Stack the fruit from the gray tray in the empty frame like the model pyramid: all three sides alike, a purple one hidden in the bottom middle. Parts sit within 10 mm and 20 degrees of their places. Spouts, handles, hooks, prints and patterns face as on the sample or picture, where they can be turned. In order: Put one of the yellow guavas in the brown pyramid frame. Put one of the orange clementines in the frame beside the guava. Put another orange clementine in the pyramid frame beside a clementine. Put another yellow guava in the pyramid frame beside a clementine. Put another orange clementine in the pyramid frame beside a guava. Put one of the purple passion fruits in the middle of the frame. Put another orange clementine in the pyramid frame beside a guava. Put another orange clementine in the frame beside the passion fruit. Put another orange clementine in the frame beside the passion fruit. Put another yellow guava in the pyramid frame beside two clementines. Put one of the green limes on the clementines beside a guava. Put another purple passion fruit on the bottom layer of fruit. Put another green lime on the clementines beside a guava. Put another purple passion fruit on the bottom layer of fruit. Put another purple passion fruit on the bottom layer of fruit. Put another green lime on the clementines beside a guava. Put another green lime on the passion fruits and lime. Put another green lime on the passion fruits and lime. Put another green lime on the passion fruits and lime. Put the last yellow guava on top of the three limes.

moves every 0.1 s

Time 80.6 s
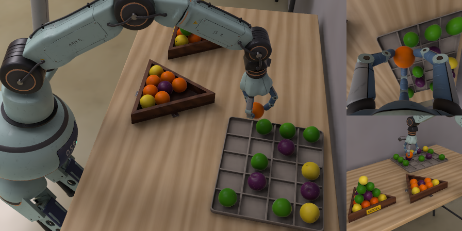C545 R559749510510599505552499415046t500469646i527515646m473515646e473652505

R454500530503495517500
R453500530503495516500
R453501530502496516500
R453500531502496517500
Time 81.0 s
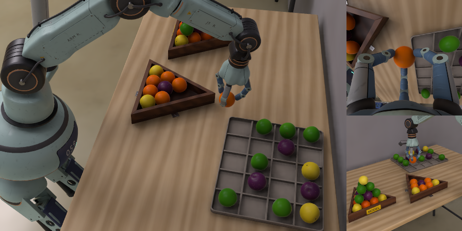C545 R539749523487599509556515418046t500469646i527515646m473515646e470648509

R453501531503495517500
R453501530503495516500
R453502530502496516500
R454504530502496516500
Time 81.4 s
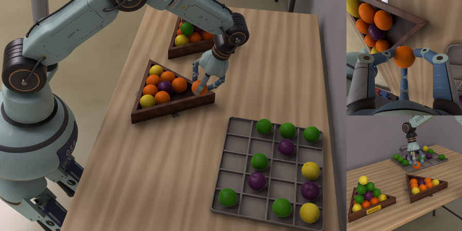C545 R518749537464593511556531423046t500469646i527515646m473515646e468646515

R460509526502497512500
R467513521502498507500
R478515514
R490515506
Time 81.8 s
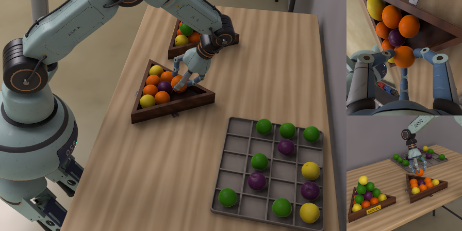C545 R504754547453588512554539425046t500469646i527515646m473515646e467646519

R497510502500500501500
hold
hold
Ri491493496m510496496
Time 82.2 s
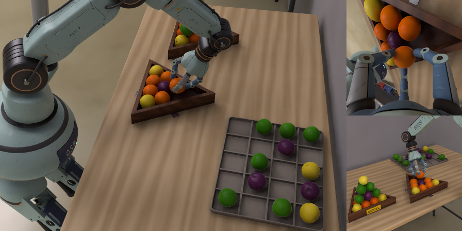C545 R503756547452587512554539425046t500469646i527515646m473515646e468647520

hold
hold
R501507500
R501514500i489495496m509495497
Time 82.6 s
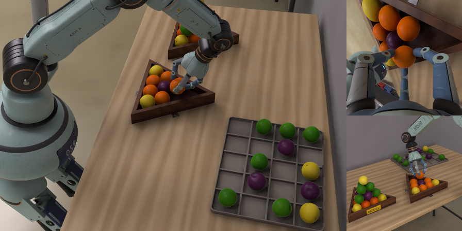C545 R503758547452587512554539425046t500469646i528514646m474516646e468648520

R501517500
R500516499
R500513499
R500509500t500506499i492496498m507496498
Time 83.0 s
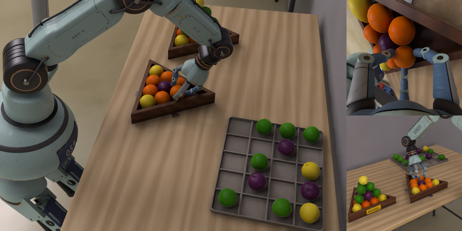C545 R503765547452587512554539425046t500469646i528515646m474516646e471652520

R500505500t500502499i497499499m502499499
R500503500t500499500i501500500m499501500
Rt500497500i503501500m497502500
Rt500497500i503501500
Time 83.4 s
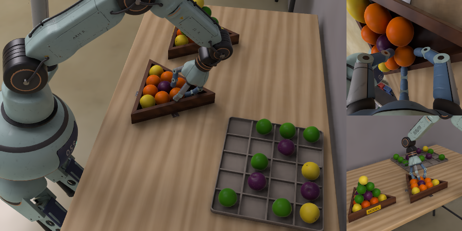C545 R503766547452587511554539425049t500467646i530516646m473515645e471653521

Ri502501500
hold
R501499499m497503501
R504492498
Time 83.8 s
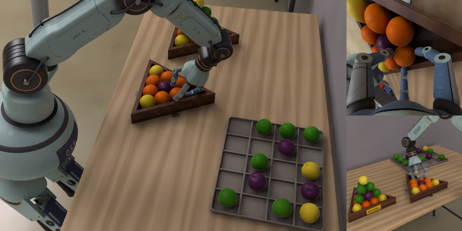C545 R504765547452587511554539425053t500465646i531517646m471516646e471652521

R509484496
R519479488500500498500t500499500i500501500m498501500
R529477479499501495500
R536481471498503491500m499500500
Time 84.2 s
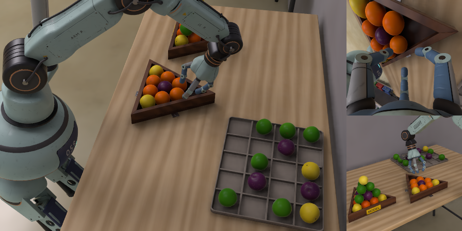C545 R513756540457590511555536424055t500464646i531517646m469518646e471650517

R538488466497505488500t500499500i501501500
R539493464497506486500
R540495463497506485500
R539497463497505485500
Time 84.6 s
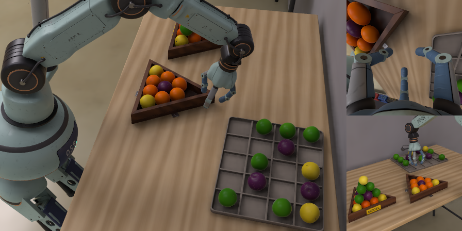C545 R531753524477597510554521418057t500464646i532518646m469518646e470649510

R539497463497505485500
R539497463496505484500
R540498463496506484500
R540498463497506484500
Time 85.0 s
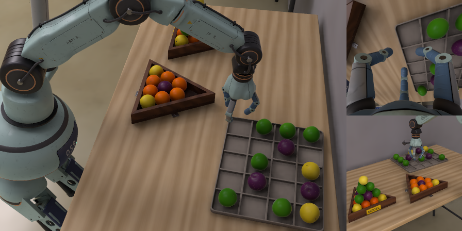C545 R548752507500600506550505413057t500464646i532518646m469518646e471649504

R539498464497505485500
R539498464497505485500
R539499464497506485500
R540499463496506484500
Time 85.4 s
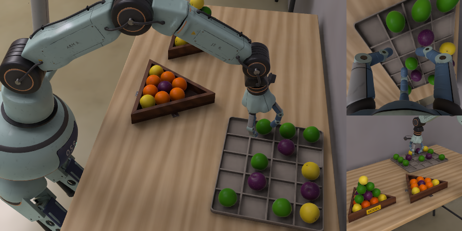C545 R566751490522598500542491410057t500464646i532518646m469518646e473653498

R541499463496506484500
R540500464497505484500
R540501464497505484500
R540504465497505486500
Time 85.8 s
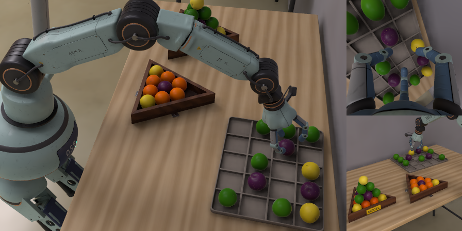C545 R583751474542590493531478408057t500464646i532518646m469518646e476660492

R539509468497504489500
R530516478498502493500
R519519487
R510513495
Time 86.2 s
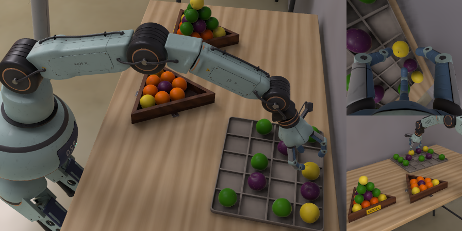C545 R594757465549587490527474407057t500464646i532518646m469518646e481675488

R503505499
hold
hold
hold
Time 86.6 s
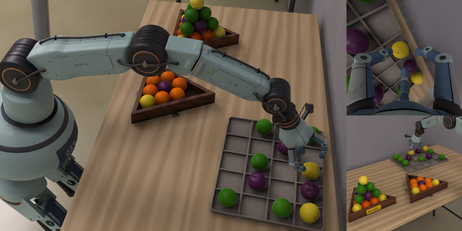C545 R594757465549586490527474407057t500464646i532518646m469518646e482677487

R503508500
R505516500500501500500
R506522500501501499500
R506522500
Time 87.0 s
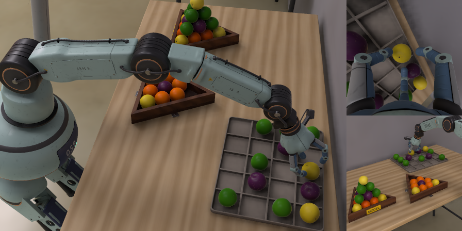C545 R596764464550586490526474407057t500464646i532518646m469518646e483683487

R505519500
R504513500t500504500i496498500m503498500
R502507500
R501503500m504498500
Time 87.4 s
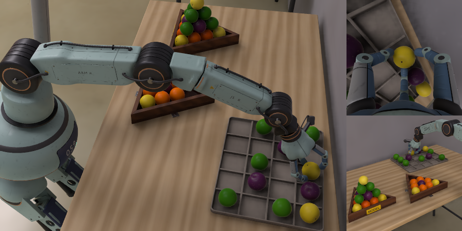C545 R598769464550586490526474407051t500467646i529517646m471517646e485690487

Rt500504500i496498500m503498500
Rt500501500i499500500m501499500
Rt500503499i494497498m505497498
Rt500506498i490494497m509494497
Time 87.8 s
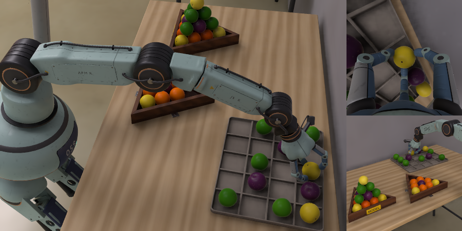C545 R598769464550586490526474407049t500468646i528516646m472516646e485690487

Rt500508497i489493496m511494496
Rt500508498i490494497
Rm510495497
R500498500
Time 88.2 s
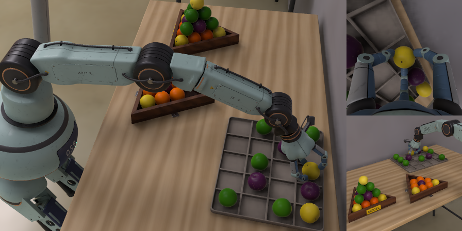C545 R598769464550586490526474407046t500469646i527515646m473516646e485690487

R500495500t500507498
R499489500
R498484501
R494478504500499501500
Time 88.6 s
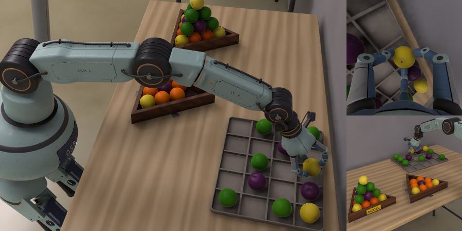C545 R597764465550586490526474407046t500469646i527515646m473515646e484687487

R489473509500498502500
R481473518499495503500
R473478526499491505500
R466484533499487508500
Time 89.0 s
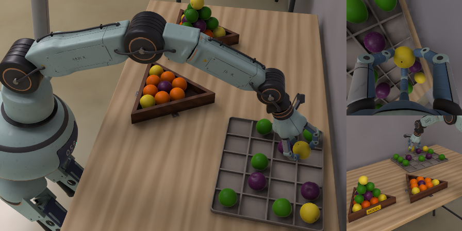C545 R588754474546589494536475410046t500469646i527515646m473515646e480669490

R462490537499485509500
R461494540498485510500
R461496540498485510500
R461497540499484510500
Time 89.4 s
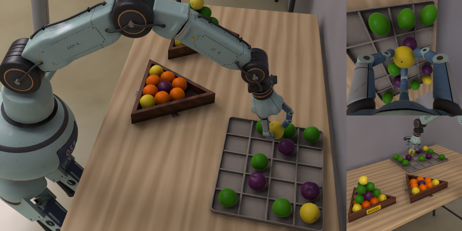C545 R571751492534594500559479422046t500469646i527515646m473515646e473654497

R462497539499484510500
R461497540499485510500
R461497541499485510500
R461498541498484510500
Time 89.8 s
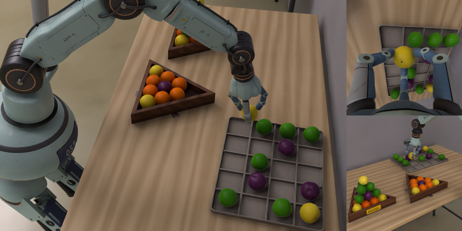C545 R554750509520598505577487438046t500469646i527515646m473515646e467645503

R461498541498484510500
R462498541499485510500
R462497541499484510500
R462497541499484510500
